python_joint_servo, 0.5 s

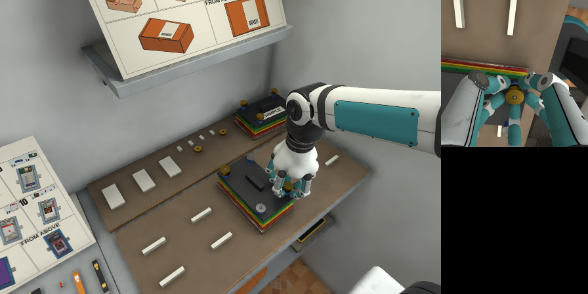R joints 11 -11 127 0 63 -144, 407 -65 108, 0 0 -100, -69 72 0, 30, tips 0 -23 146, 21 -7 147, 13 18 147, -13 19 147, -22 -7 147. Torso joints 534. Base. Camera 186 309 648, 57 -42 -70, -60 -80 -1
arm.servo_j([0.185, -0.184, 2.219, -0.004, 1.105, -2.517])
arm.gripper.move(0.030)
arm.move_thumb(0.000, -0.023, 0.146)
arm.move_index(0.021, -0.007, 0.147)
arm.move_middle(0.013, 0.018, 0.147)
arm.move_ring(-0.013, 0.019, 0.147)
arm.move_little(-0.022, -0.007, 0.147)
torso.move(0.534)
base.move(0.000, 0.000, 0.000)

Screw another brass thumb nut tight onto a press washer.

arm.servo_j([0.184, -0.185, 2.220, -0.006, 1.106, -2.859])
arm.gripper.move(0.007)
arm.move_thumb(0.000, -0.019, 0.146)
arm.move_index(0.016, -0.006, 0.146)
arm.move_middle(0.009, 0.013, 0.147)
arm.move_ring(-0.010, 0.014, 0.146)
arm.move_little(-0.017, -0.006, 0.146)
